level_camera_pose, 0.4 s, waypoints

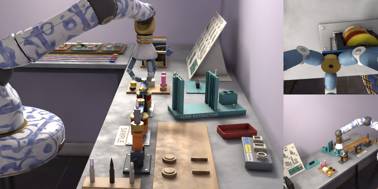R 10 433 1452, 0 100 -1, -63 -1 -78, 24, tips 0 -20 133, 17 11 133, -17 10 132. Camera 525, 0 31 95, 100 0 0
R502608613500600499437499422024t500500500i500500500m500500500

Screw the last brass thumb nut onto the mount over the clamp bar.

R502608613500600499422499438007t500505497i492494495m508496495
